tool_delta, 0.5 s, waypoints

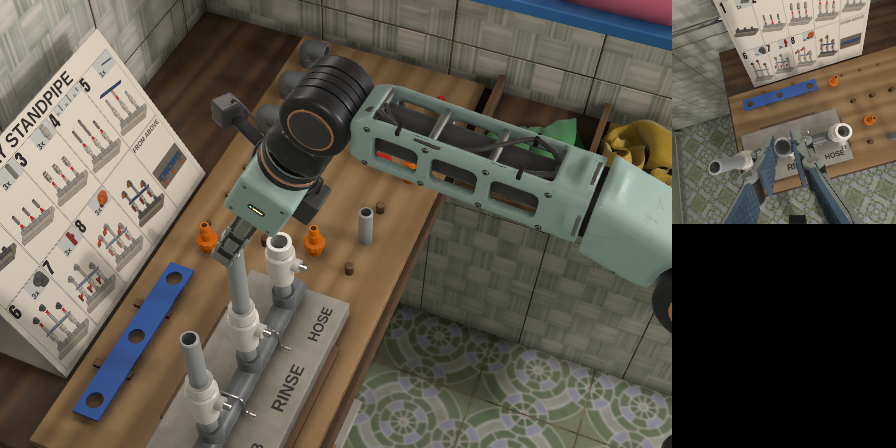R -117 812 630, -39 91 18, 42 0 91, 20. Base. Camera 1156, 0 78 63, 100 0 0

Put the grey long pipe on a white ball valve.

R494499512500500500480 B500499500
